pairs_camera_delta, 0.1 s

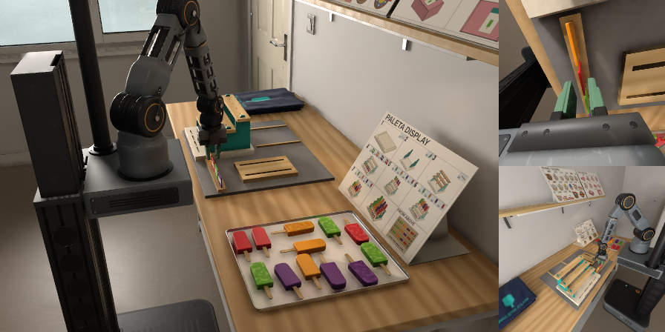R -129 -40 1620, 1 89 45, 97 -12 22, 22. Base. Camera 775, -1 -89 -45

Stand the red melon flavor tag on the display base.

position x=+0 y=+1 z=+2 rotation rx=+0.2 ry=+0.0 rz=+0.1 | base forward=+0 left=+0 turn_left=+0.0
